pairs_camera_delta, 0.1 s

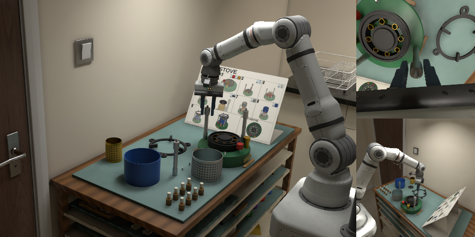R 116 -26 1818, -5 93 36, -99 -8 9, 28. Base. Camera 815, 5 -93 -36

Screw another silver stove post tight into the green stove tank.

position x=+1 y=+0 z=+0 rotation rx=-0.8 ry=+16.3 rz=+6.4 grip=-12
